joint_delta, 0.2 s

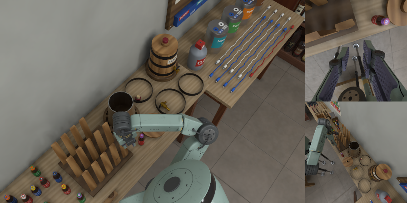R joints 62 121 -48 122 -43 108 65, 488 59 196, 3 -10 -99, 21 -97 11, 27. Torso joints 612. Base. Camera -23 200 1496, 46 -21 -86, -33 -94 6

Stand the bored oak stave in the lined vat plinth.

B498505498
